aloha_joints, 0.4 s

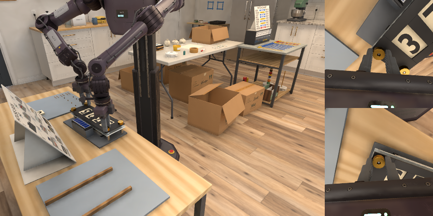R joints 29 63 -76 113 -57 -38 129, 281 -243 79, 1 0 -100, 6 100 0, 26. L joints 77 -6 -127 53 -53 9 -108, 502 -12 81, 0 0 -100, -100 -10 0, 25. Torso joints 851. Base. Camera 1286 437 618, -87 -20 -46, -22 98 -1
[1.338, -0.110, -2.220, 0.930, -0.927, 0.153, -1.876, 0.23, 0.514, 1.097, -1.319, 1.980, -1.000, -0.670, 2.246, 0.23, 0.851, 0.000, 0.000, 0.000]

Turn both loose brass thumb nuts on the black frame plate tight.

[1.351, -0.116, -2.252, 0.941, -0.906, 0.173, -2.245, 0.37, 0.465, 1.088, -1.262, 1.975, -1.021, -0.681, 2.656, 0.37, 0.851, 0.000, 0.000, 0.000]
